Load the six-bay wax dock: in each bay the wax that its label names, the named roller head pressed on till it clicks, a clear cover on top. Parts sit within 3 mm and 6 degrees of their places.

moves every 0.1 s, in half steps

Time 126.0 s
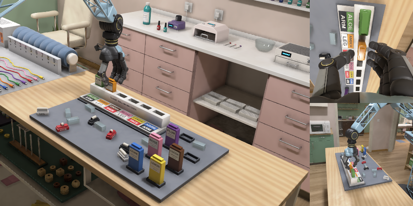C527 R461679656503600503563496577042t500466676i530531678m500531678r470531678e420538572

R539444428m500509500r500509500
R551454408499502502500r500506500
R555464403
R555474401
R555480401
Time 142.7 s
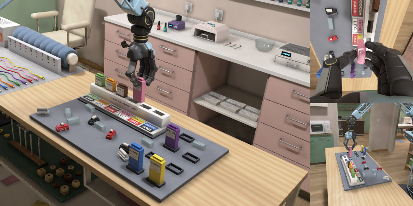C527 R493659616504600504565494575019t500478675i530518678m500520678r470519677e432521541

R471504596
R479514575
R484522549
R493522523
R498518508
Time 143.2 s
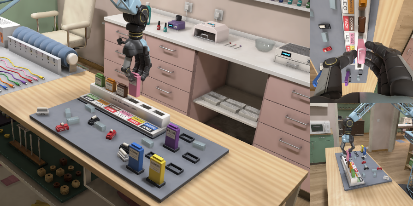C527 R488663633504600504565495575019t500478675i530518678m500520678r470519677e431528552

R500510500
R501504498
R501500498
hold
hold
R500506500
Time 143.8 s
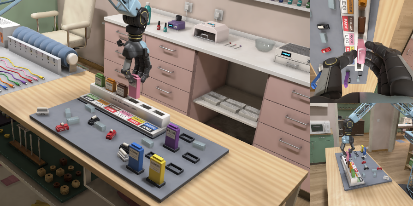C527 R488665633504600504565494575019t500478675i530518678m500520678r470519677e431529552

R502514501
R502522501
R502526501
R501530498499500502500
R501532498
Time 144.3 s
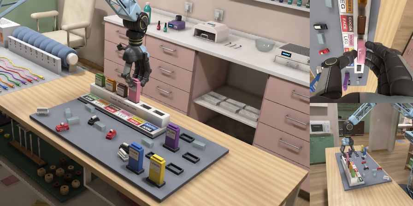C527 R488671633503600504565495576019t500478675i530518678m500520678r470519677e433532554

R501540498
R498546499
R498542499
R500534500
R501524498
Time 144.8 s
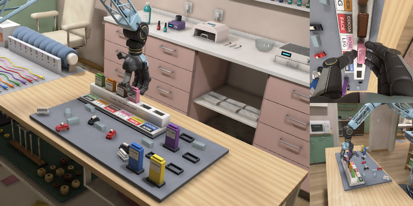C527 R488681633503600504565495576019t500478675i530518678m500520678r470519677e435538556

R500516500
R500506500
hold
R500504500
hold
Rt500510496i500495498m500492497r500496499
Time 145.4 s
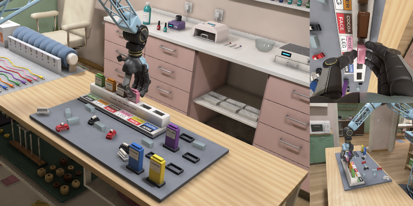C527 R488683633503600504565495575019t500477675i530518678m500520678r470519678e436539557

R500502500t500503499i500498500m500497499r500499500
R500500500t500499500i500501500m500501500r500501500
hold
Ri500501500m500501500r500501500
Rt500499500i500501500m500501500r500501500
Rt500497500i500503500m500503500r500503500
Rt500492500i500510500m500508500r500507500
R501494498t500489500i500512500m500510500r500510500
R500474492t500488500i500512500m500511499r500512500
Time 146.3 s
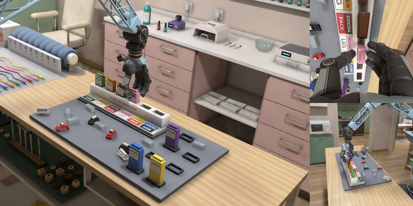C527 R488683633503600504565495576035t500469676i530528678m500528679r470527678e436539557

R504450478t500488500i500511500m500511499r500512500
R510438449t500491500i500509500m500510500r500510500
R517440418
R521452398m500503500
R523464390t500499500e510450422
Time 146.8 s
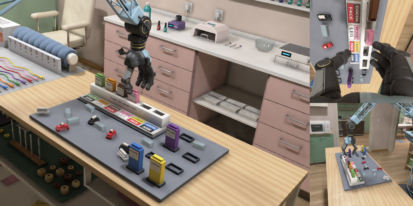C527 R492670618503600505565494575059t500458676i530540678m500540678r470540678e434526545

R524476386i500501500
R527480385
R526484387
R524488386498500501500
R525492384
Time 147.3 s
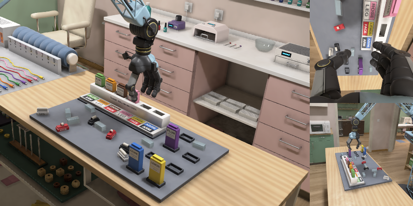C527 R498665589503600504565495576059t500458676i530540678m500540678r470540678e436516526

R525494384
R525498384
R525500384
R525502384
R525504384
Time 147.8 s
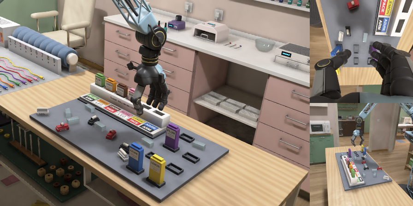C527 R505664559503600504565495576059t500458676i530540678m500540678r470540678e438511509

R523506384498500501500
R525508384
R524512386
R524516386
R526520389e515512434
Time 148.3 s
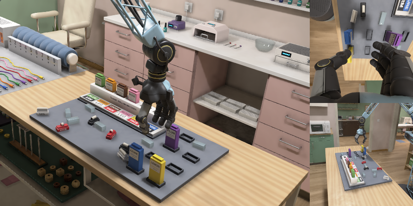C527 R511667530503600503565496576059t500458676i530540678m500540678r470540678e440511493

R524524395e516516438
R518530416e518520453
R512532443498502499500e516520471
R506528473e514518487
R502520492e511512499
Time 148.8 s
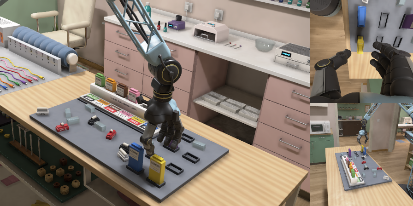C527 R515674511502600503566496575059t500458676i530540678m500540678r470540678e444516482

R500510500500500500500e505506504
hold
hold
R500500500
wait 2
R500514500t500503500i500496500m500497500r500497500
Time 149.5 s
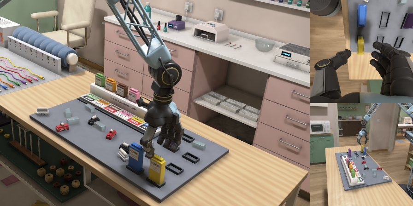C527 R516676511502600503566496575059t500458676i530540678m500540678r470540678e445517482

R501530498t500507500i500493500m500493500r500493500
R501542498t500510500i500490500m500490500r500490500
R501542498t500512500i500489500m500489500r500489500
R500538500t500512500i500488500m500488500r500489500
R500532500t500512500i500488500m500488500r500489500
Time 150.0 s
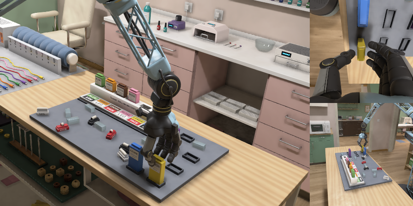C527 R516686511502600503566497575031t500471676i530525678m500526678r470526678e450523483

R500522500t500508500i500493500m500493500r500493500
R498514499t500504499i500498499m500498499r500498499
Rt500509497i500496498m500496498r500496499
R500502500t500513495i500493498m500493498r500494498
Ri500493498m500492498r500493498
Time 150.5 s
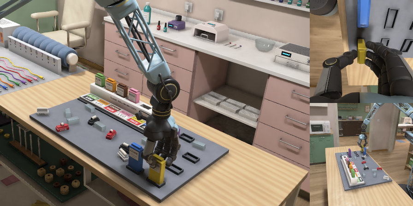C527 R516688511502600503566496575019t500478675i530520677m500521678r470520677e451525483

hold
R500496500t500512496
R500476508
R498452522
R493438552
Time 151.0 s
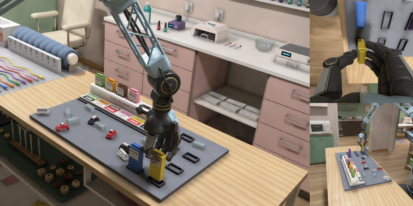C527 R515682513503600503566496575019t500479675i530519677m500521678r470520677e449522484

R490436580
R488444601500498500500
R488452607
R488462609
R489466611
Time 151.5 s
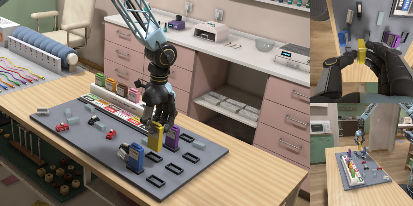C527 R512669539503600503565496576019t500479675i530519677m500521678r470520677e443515497

R488470613
R487472613502500499500
R487474613
R487476613
R488480615
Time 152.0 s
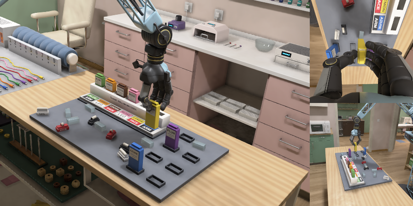C527 R509663568503600504566495575019t500479675i530519677m500521678r470520677e439514513

R488484615
R487486613
R487486613502500499500e495518555
R486488615e497522555
R488492615e498528560
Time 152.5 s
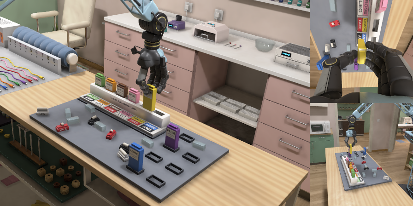C527 R505660598503600504566495575019t500479675i530519677m500521678r470520677e438519528

R488498613e496534563
R488506607501500498500e496538563
R490516587
R493522560
R498522530
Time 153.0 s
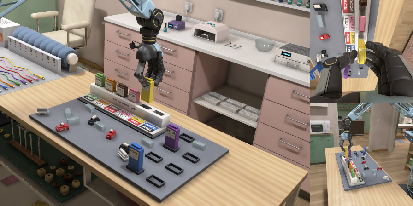C527 R503663620504600504566495575019t500479675i530519677m500521678r470520677e437528543

R500516508
R498508499
R499506498
hold
hold
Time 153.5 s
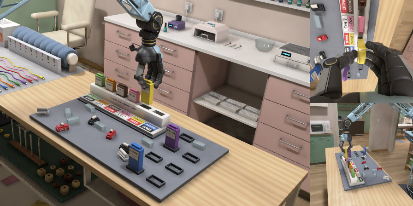C527 R503665620504600504566494575019t500479675i530519677m500521678r470520677e438530545

hold
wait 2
R500506500
R500514500499500502500
R498522499
R500524500
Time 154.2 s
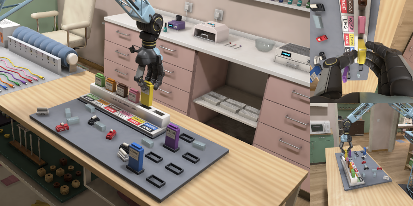C527 R503668620503600504566495575019t500479675i530519677m500521678r470520677e439532545

R500526500
R500530500
R500540500
R500546500
R498542499
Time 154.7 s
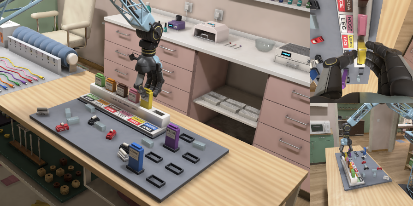C527 R503677621503600504566495575019t500479675i530519677m500521678r470520677e441537547

R499534498
R501524498
R501516498
R500510500
hold
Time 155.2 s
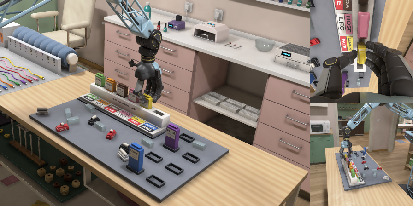C527 R503683620503600504566495575019t500479675i530519677m500521678r470520677e442541549

hold
Rt500508497i500495498m500494498
R501500498t500503499i500498499m500498499r500498499
Rt500499500i500501500m500501500r500501500
hold
R498500499t500499500i500501500m500501500r500501500
Rt500499500i500501500m500501500r500501500
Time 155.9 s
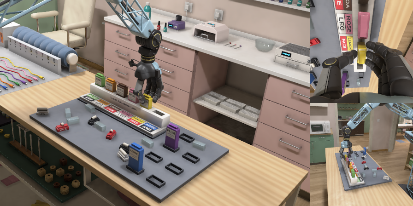C527 R502683620503600504566495575023t500477675i530521678m500523678r470522677e442541549

Rt500497500i500503500m500503500r500503500
R501496498t500492500i500508500m500507500r500508500
R500476494t500489500i500511500m500510500r500510500
R500452485t500488500i500512500m500511500r500512500
R498436458t500488500i500512500m500512500r500512500
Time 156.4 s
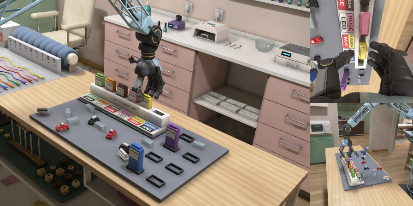C527 R502677618504600504566494575045t500465675i530533678m500534678r470534678e441537547

R495434430t500491500i500509500
R493446407499500502500
R492458396
R493472392
R492478390
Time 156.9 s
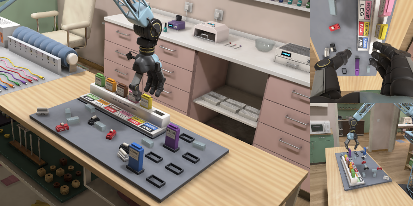C527 R501666594503600504566494575059t500458675i530540678m500540678r470540677e438520531

R492486390
R492490390498500501500
R492496390e496470434
R493498388
R493502388
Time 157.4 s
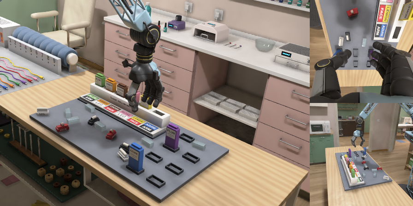C527 R499664565503600504566495575059t500458675i530540678m500540678r470540677e436511514

R493506388
R492510390498500501500
R493514388
R493520392
R494526398
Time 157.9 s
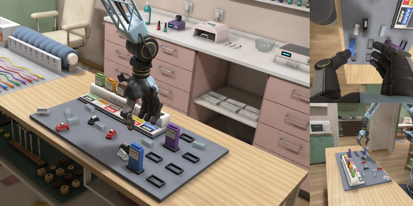C527 R497668537503600503565496575059t500458675i530540678m500540678r470540677e435507499

R493534421
R496536447
R498530477
R500518494
R499510502
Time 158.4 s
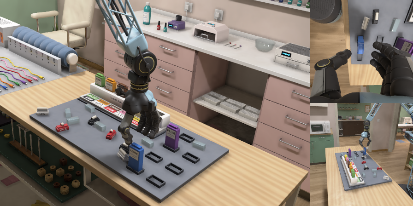C527 R497675527502600503566496575059t500458675i530540678m500540678r470540677e438509494

R499506502
R500502500
hold
hold
hold
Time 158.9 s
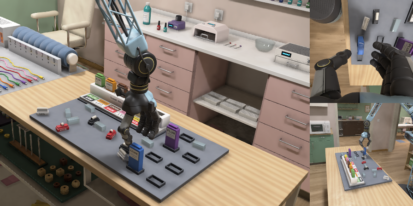C527 R496675527503600503566496575059t500458675i530540678m500540678r470540677e438510494

R501514498t500501500i500499500m500499500r500499500
R501530498t500504500i500495500m500495500r500495500
R501542498t500508500i500492500m500492500r500492500
R500542500t500510500i500490500m500489500r500490500
R498538499t500511500i500489500m500488500r500489500
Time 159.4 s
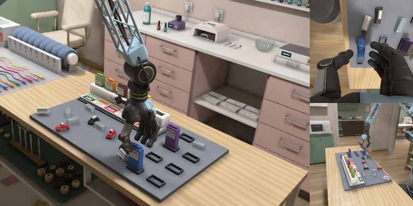C527 R497683527502600503566497575042t500466675i530532678m500531678r470531678e442514496

R500532500t500511500i500489500m500488500r500489500
R500524500t500511500i500489500m500489500r500489500
R500514500t500510500i500491500m500495500r500491500
R498506499t500504500i500496500m500495500r500496500
Rt500499500i500501500m500499500r500501500
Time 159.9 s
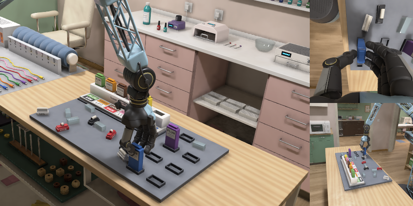C527 R497688527503600503566496575021t500477676i530520678m500521678r470520678e445518497

Rt500504498i500498499m500496499r500499499
Rt500510496i500495498m500494497r500496498
R499498502t500514495i500493498m500492497r500493498
R502476507
R505450518t500512496
R511432543
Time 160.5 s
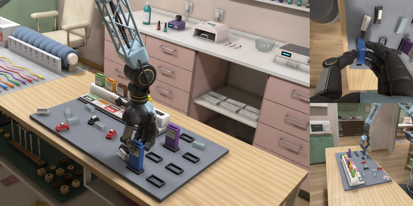C527 R497683528503600503566496575019t500478675i530519678m500520678r470519677e443515497

R517430571
R524438592
R526446599
R527456601
R528462606502500499500
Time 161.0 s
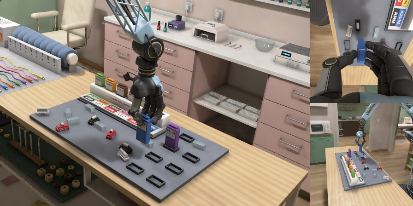C527 R502668550502600502566497575019t500478675i530519678m500520678r470519677e438511506

R527468608
R528470608
R527474608e510524546
R529476610
R529482608502500499500
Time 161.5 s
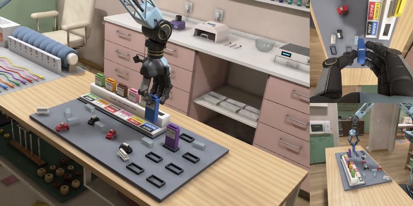C527 R509661578503600503566496575019t500478675i530519678m500520678r470519677e440517519

R529486610
R527494610
R527502603501500496500
R521514581
R514524554
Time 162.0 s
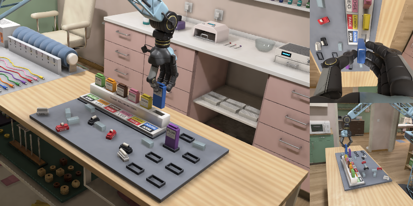C527 R516661605504600504565495575019t500478675i530519678m500520678r470519677e443529534

R507524525
R504518509
R500508500
R499504498
R501502498
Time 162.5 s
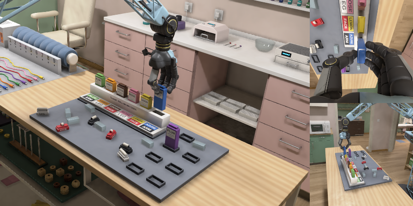C527 R517665608504600504566494575019t500478675i530519678m500520678r470519677e444533537

hold
hold
hold
R500506500501500502500
R501514498501500504500
R501524498501500504500
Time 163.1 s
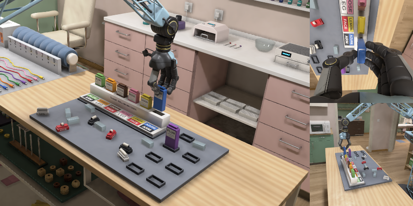C527 R517666608503600505566495575019t500478675i530519678m500520678r470519677e445534537

R502526499501500504500
R500528500
R501532498
R500540500
R500544500
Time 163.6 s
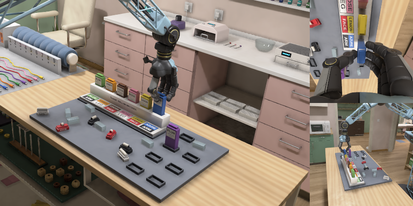C527 R517675608501600505566496575019t500478675i530519678m500520678r470519677e448540538

R500542500
R498536499
R500524500
R498516499
R500508500
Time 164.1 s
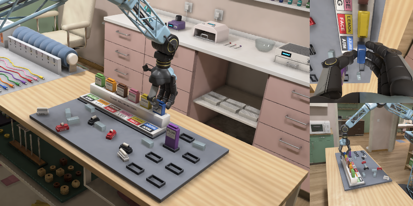C527 R517683608501600505566496575019t500478675i530519678m500520678r470519677e450545539

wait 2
R500502500t500506498i500497499m500496499r500497499
R500500500t500499500i500499500m500499500r500499500
Ri500501500m500501500r500501500
hold
Rt500499500i500502500m500501500r500502500
Rm500502500
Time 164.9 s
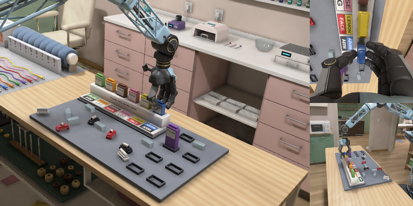C527 R517683608501600505566496575023t500476675i530521678m500522678r470521677e450545539

Rt500495500i500505500m500506500r500506500
R500496500t500490500i500509500m500509500r500509500
R498474499t500488500i500512500m500511500r500512500
R489452501500498500500t500489500i500511500m500510500r500511500
R458440502500494500500t500494501r500507501
